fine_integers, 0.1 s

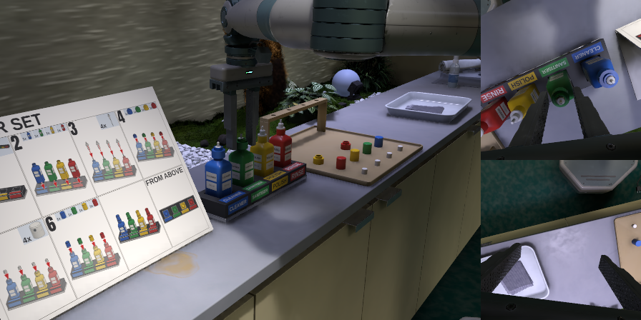R 481 -260 309, 0 0 -100, 14 99 0, 128. L 482 587 134, 1 -1 -100, 2 100 0, 41. Base. Camera -354 1265 458, 74 -60 -32, -63 -78 1
48081,-25998,30932,-2137,-31308,31,12800,48197,58734,13396,348,31357,-79,4065,0,0,0

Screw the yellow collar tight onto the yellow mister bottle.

48090,-25992,30930,-2136,-31306,12,12800,48274,58323,16653,339,31350,-52,4065,-15,12,1
